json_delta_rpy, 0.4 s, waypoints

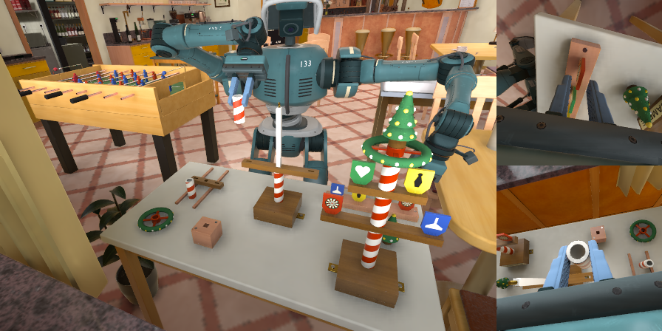R 479 -103 355, 70 -11 -71, -16 -99 0, 27. L 442 376 89, -4 -20 -98, 98 -21 0, 23. Base. Camera 1142 64 550, -85 -19 -49, -19 98 -5

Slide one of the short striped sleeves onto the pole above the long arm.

{"right": {"position": {"x": -3.1, "y": 105.3, "z": 63.2}, "rotation": {"roll": -0.4, "pitch": -0.1, "yaw": -22.9}, "grip": 0.19}, "left": {"position": {"x": 0.0, "y": -0.1, "z": 0.3}}, "base": {"forward": 0.0, "left": 0.1, "turn_left": 0.0}}
